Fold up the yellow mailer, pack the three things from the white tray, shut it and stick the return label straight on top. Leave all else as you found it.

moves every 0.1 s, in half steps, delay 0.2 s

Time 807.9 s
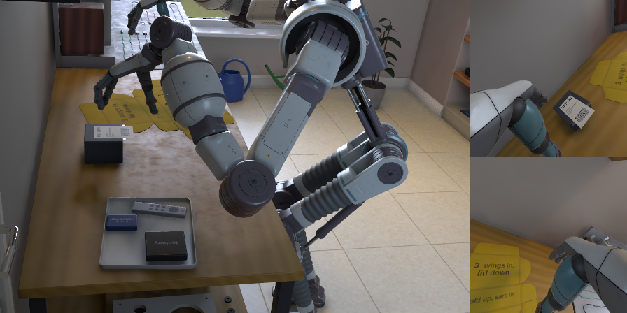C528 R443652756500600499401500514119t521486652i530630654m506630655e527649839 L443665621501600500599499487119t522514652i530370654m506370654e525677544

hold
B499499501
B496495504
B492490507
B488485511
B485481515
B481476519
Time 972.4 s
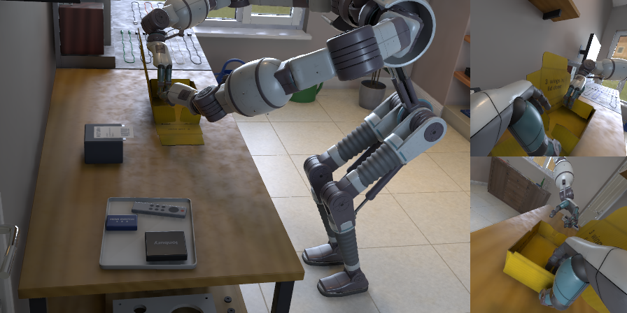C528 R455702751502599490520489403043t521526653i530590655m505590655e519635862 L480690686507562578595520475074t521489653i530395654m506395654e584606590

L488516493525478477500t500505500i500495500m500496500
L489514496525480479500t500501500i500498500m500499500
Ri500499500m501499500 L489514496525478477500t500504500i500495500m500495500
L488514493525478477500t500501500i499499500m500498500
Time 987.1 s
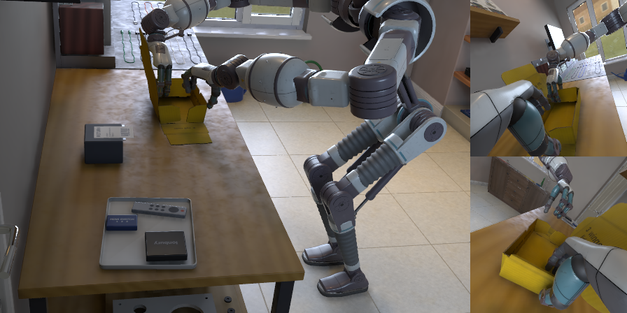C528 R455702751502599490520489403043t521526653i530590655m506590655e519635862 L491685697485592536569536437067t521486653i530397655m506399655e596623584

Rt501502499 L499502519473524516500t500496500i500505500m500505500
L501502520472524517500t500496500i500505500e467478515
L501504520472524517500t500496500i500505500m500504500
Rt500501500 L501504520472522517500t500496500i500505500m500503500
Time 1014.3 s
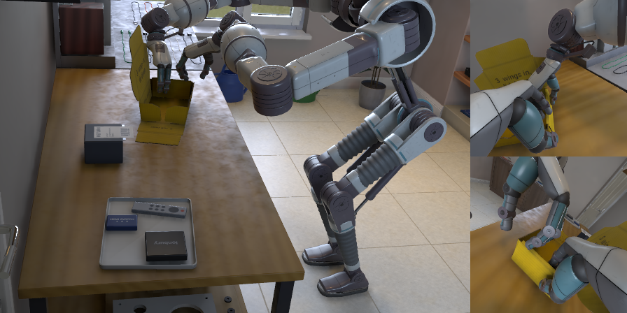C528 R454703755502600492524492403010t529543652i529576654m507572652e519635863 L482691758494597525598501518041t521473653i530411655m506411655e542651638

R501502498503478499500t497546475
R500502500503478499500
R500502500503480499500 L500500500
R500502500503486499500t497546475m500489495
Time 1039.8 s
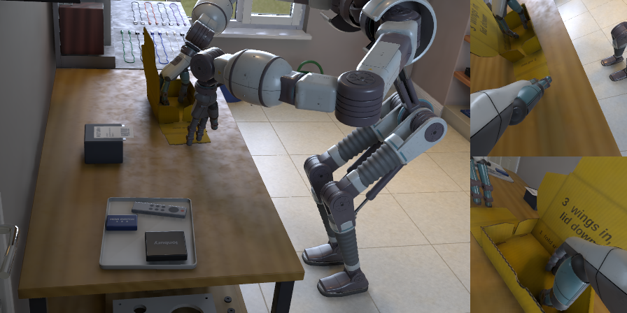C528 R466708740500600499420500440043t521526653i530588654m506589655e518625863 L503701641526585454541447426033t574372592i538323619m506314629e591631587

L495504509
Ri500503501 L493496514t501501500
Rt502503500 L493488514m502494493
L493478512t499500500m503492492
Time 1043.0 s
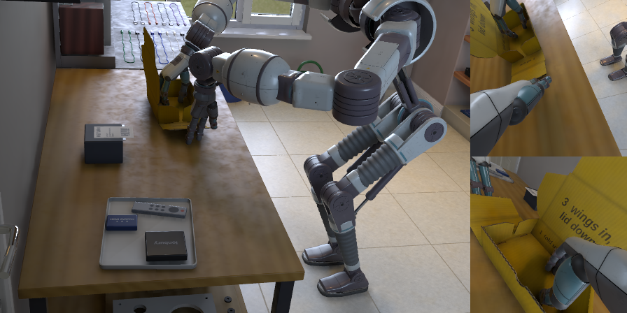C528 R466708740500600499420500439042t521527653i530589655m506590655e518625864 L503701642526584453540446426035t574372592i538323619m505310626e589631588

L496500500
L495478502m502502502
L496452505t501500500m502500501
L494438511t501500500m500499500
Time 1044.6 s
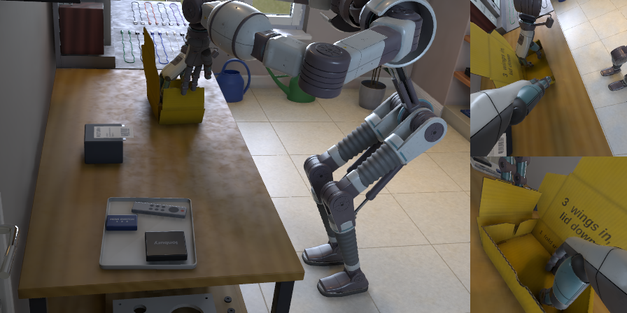C528 R466708740500600499421499439042t521527653i530589655m506590655e518625864 L493669674527583452540445427035t573372592i538322618m506311627e565620603

L513508443i499501502
L525516398m501499499
L529528393e577510443
L526534401e575508449
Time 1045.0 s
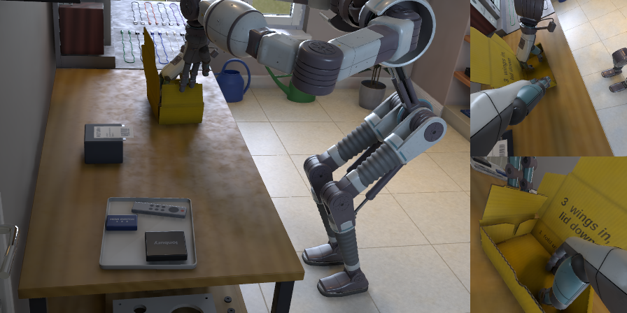C528 R465708740500600499420499439043t522526653i529591655m506590655e518625864 L494670669527584452540445427035t572372592i538322619m506311626e569620600

L524532402i500499499e572506454
Ri500501501 L524530400e574508457
Rt502504500 L525526405i500499498m499500500e566508465
Rt502504499 L514518439e545504476
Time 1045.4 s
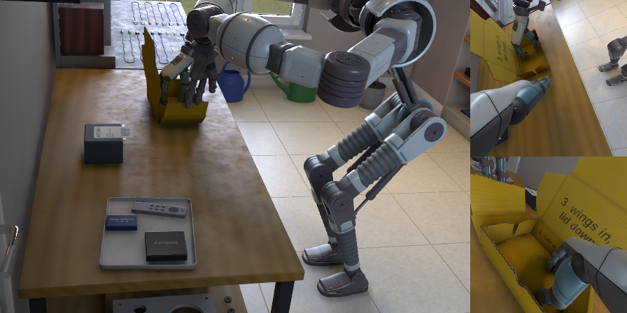C528 R465708740500600499420499440044t522526654i529592655m506590655e518625864 L500676649527584452540445426036t572372592i537322619m507310625e584622590

Ri501500500 L502506477
Li501498498
hold
Rt500502500i501500500
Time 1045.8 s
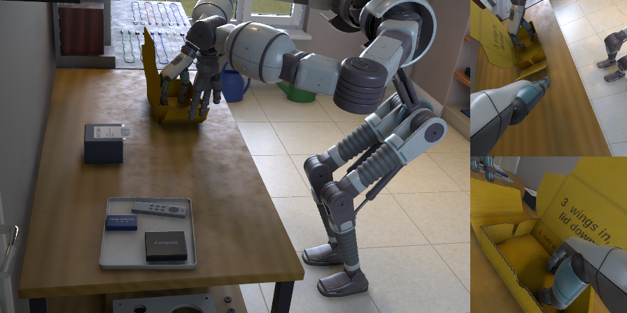C528 R465708740499600498420498440042t523528653i530591655m506590655e518626864 L503678641527584452540445426035t572372592i537324622m506310625e589622587

Li500498497
Rt499501500i500499500 L496504499i500499499
Rt498501500 L494506498i500501500
Li500502502
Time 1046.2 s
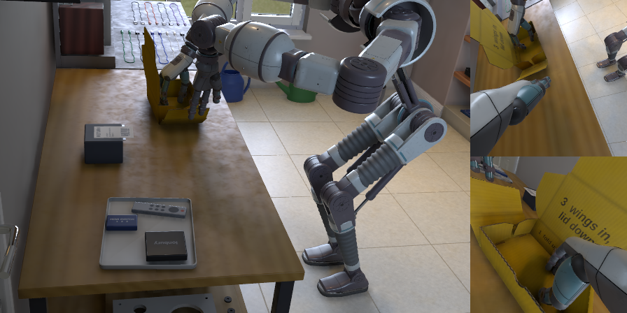C528 R465708740500600498420499440042t523528653i530591655m506590655e518626864 L503678641527584452540445427036t572372592i538321618m506310625e589622587

Ri501498500
Rt498501501
Rt497500501 L497502501
Lt504502501i499502502m500501501
Ri500498500 Lt523523514i497512513m500508508
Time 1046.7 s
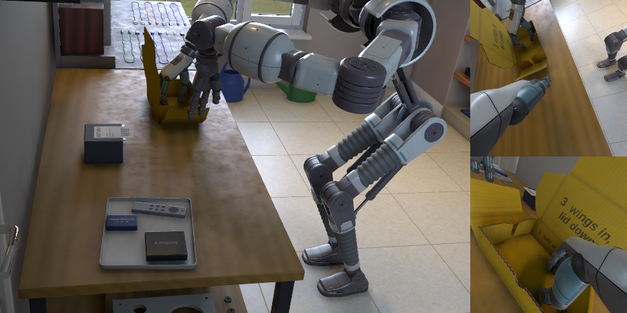C528 R465708740500600499420499440041t523528653i530590655m506590655e518626864 L503678641527584452540445427035t572372592i538323619m506310625e589623587

Rt497499500i500498500 Lt526558537i495528525m500522519
Ri500498500 Lt500593555i494539529m500540525
Rt497499500 Lt447611550i495530519m500549520
Ri500498500 Lt426589528i497523511m500538511
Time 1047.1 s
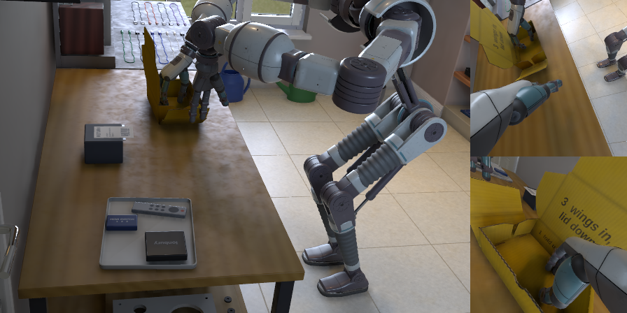C528 R465708740500600499420500440041t522528653i530590655m506590655e518626863 L503678641527584452540445427062t598422625i533347642m506332644e589623587

Rt496499500 Lt446552507
Lt477525496
Rt496498500 Lt489510497
Ri501498500
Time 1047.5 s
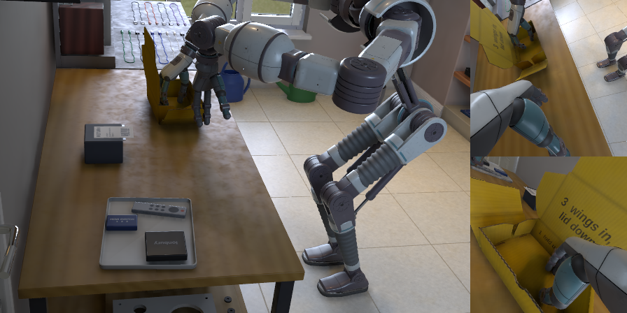C528 R465708740500600499420500440041t522528653i530590655m506590655e518626863 L503678641527584452540445427119t529509654i530370653m506369655e589623587

hold
Lt498500500
L494508504505496504500t499499500i500503501m500501500
Ri501498500 L489518511515490512500t500495502i500505502m500502500
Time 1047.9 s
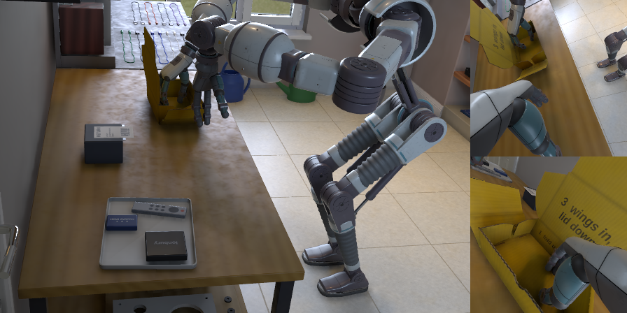C528 R465708740500600499420499441042t522527653i530589655m506590655e518626863 L503678641527584452540445427119t522514652i530370653m506369655e589623587

Rt495498500 L485524518523486517500t500499500i500504501
L482528519527484519500t500497501m500504500
L482528521527482521500t500485503i499509502
Rt495497500i500498500 L483530523527482521500t500497501i500496499m500501500
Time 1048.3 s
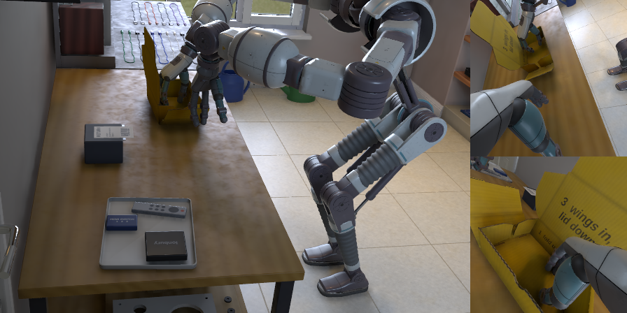C528 R465708740500600499420499441041t522527653i530589655m506590655e518626863 L500682644521592466551460424117t522512652i530378656m506372655e595626585

L482528525527482521500t500497500i500496498m500503500
L481528527527484521500m500505500
L479528527527484521500t500499499i500499499
L479530528528484521500t500498499i500503499m500505500e538516491
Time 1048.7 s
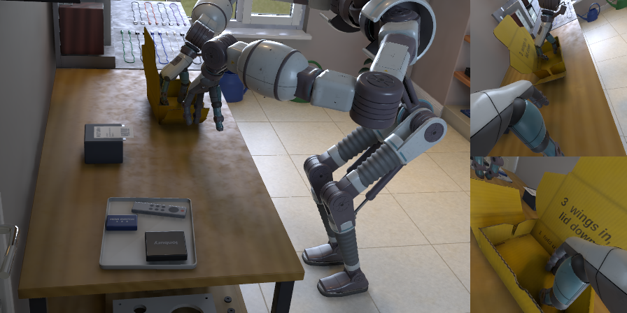C528 R465708740500600499420499441042t521527653i530589655m506590655e518626863 L496688650511598485565481426108t522505654i530378655m506376655e602631583

L481528529525486520500t500497500i500504500m500505500e533516493
L484522532519492518500t500497500i500504500m500505500e523516496
L485522535516498514500t500495500i500505500m500505500
L485520535516500514500
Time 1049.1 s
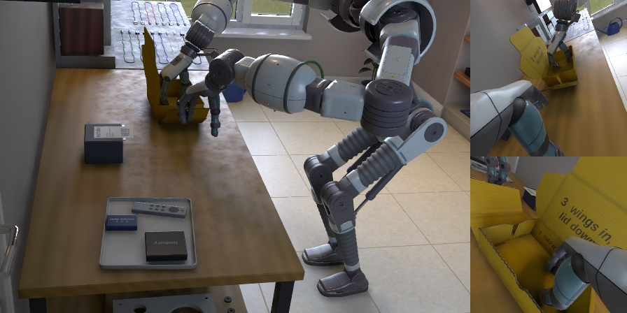C528 R465708740500600499420499441042t521527653i530589655m506590655e518626863 L492692657498600501573502431100t522502653i530381655m506382654e608635581

Rt495497500 L482510542516504514500t499496500i500504500m500505500
Ri500499500 L476492553514508514500i500501500m500501500
L471484560514514514500t500483501i500510501m500506500
R502526507 L471488555514516514500t502464498i500523500m500512499
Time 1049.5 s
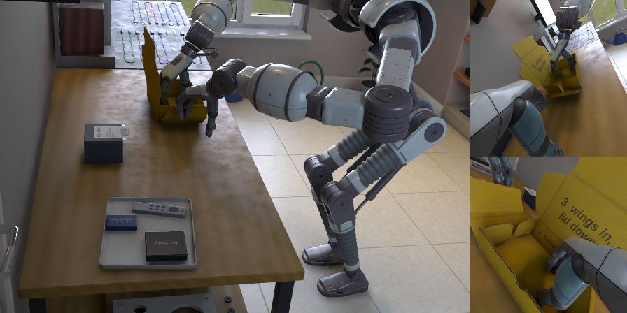C528 R465708740500600499420499441042t521527653i530589655m506590655e518626863 L489694666489599512570517430091t521498653i530386655m506387655e607639582

L473494550517516513500t502461496i500525499m500514499
L474494548517516513500t504452486i500534494m500521497e473522516
L472494547512518509500t499515501i500495500m500504501
L471492549507520505500t498530504i500484501m499496502
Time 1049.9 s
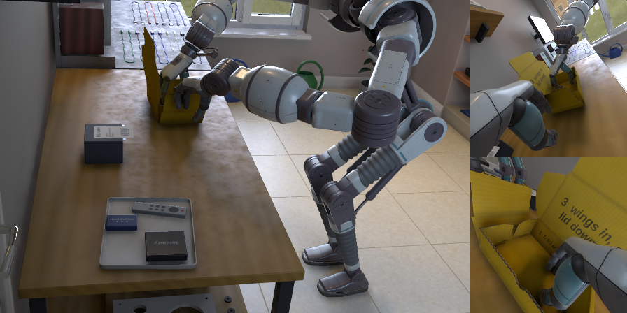C528 R465708740500600499420499441042t521527653i530589655m506590655e518626863 L483691678482595524559530426028t523456650i530414654m506402653e602644585

L473494550502520501500t497529506i500486502m499499502
Ri501500500 L473494550500520500500t499512501i500495500m499499501
L472496553494518498500t500501500i500502500m500503500
Rt496496501 L471500562488514493500t500502500i500499500m500499500e425488536
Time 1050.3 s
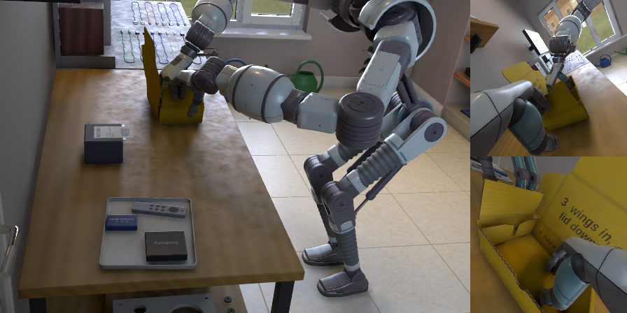C528 R465708740500600499420499441042t521527653i530589654m506590655e518626863 L478689688483594529548534419056t521480653i530403655m505404655e592648591

L471508566478510490500t500498500i500502500m501502500
L473516562473508486500
L475528557469510486500t500496500i500500501m500504500
Ri499500500 L476538547469516486500t500495499i500501500m500502499
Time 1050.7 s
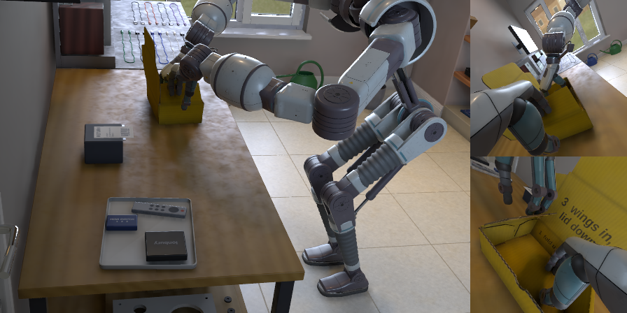C528 R465708740500600499420500441041t521527653i530589654m506590655e518625863 L473690700492598519542520412052t521480653i529409654m506405655e575645599

L480546531476518491500t501487498i500508499m500505499
Rt496495500m500499499 L486552516489518496500t502477495i500515497m500507498
L491554501500514500500t500501501i500498501m500499501e490520515
L496550492507508503500t499506501m500496501
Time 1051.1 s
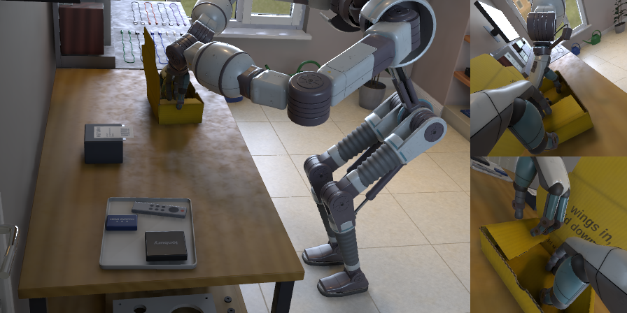C528 R465708740501600499420500440041t521528653i530589654m506589654e518625863 L470698706499600503532503405037t522471652i529415653m506411653e563644609

Ri501500501m500501501 L499542491509502503500t499504501i500493501m500498501
Rm500501501 L501528492507500503500i501498500
L500516494506500500500t500496500i500501500m500500501
Rt497495501 L498512495504500500500t500494500i500505500m500501500
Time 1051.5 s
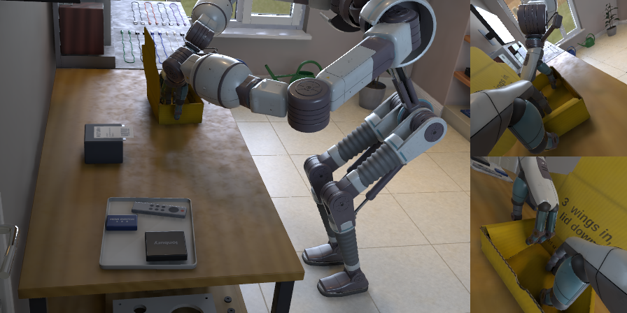C528 R465708740500600499420499440042t521527653i530589655m506590655e518625863 L470705705498600509528509404045t521474653i530409654m506409654e565649609

L498512495504500501500t500494499i500505499
Rt498496501 L498512493504500501500t500495499i500506499m500503499
L498510493t500496499i500505499
Rt499498500 L498508495t500498500
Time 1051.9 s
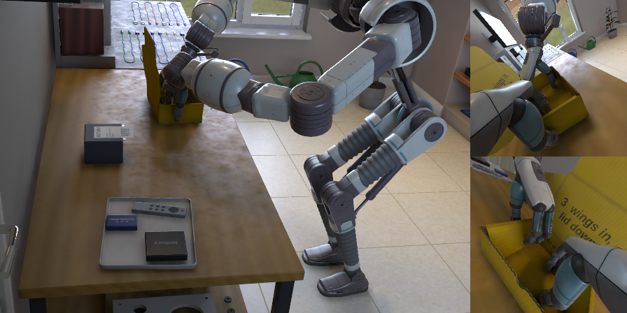C528 R465708740500600499420499440044t520525654i530589655m506590655e518625863 L470707704497599512528513405036t522468652i530412654m506410654e567651608

L498506495498500499500
Rt500499500 Li500504500m500501500
L498504495496500499500t500498500i500504500m500502500
Rt501500500i499501500 L498504495t500497500i500505500
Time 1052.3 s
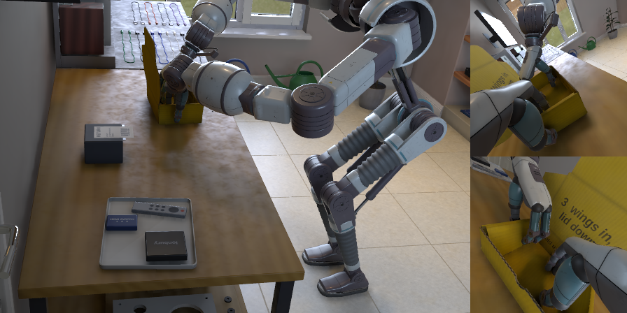C528 R465708740500600499420499440044t520524653i530589655m506590655e518625863 L471707703497599512528512405033t522466652i530413654m506412654e567651608

L498504495496500499500t500496499i500506499m500503500
Rt501501500 L497504497496500499500t500495499i500507499m500503500
L497502497494500498500t500495499i500508499m500503500
L497504497494500498500t500495499i500508498m500503499
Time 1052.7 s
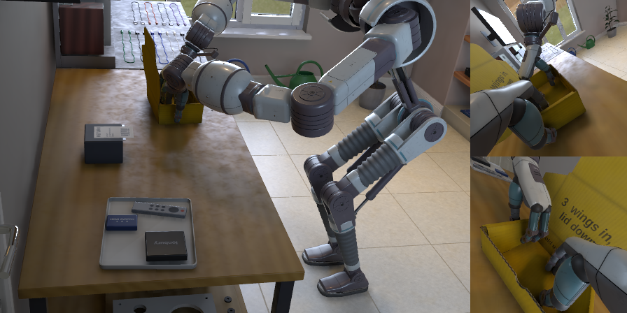C528 R465708740500600499420499440044t520525653i530590655m506590655e518625863 L471708703498600509528510404027t522462652i530415655m506415654e567650608

Rt502501500 Lt500495499i500508498m500503499
Rt502502500 Lt500494499i499509498m500504499
Lt501494499i499509498
Lt501493499i499510498m500503500
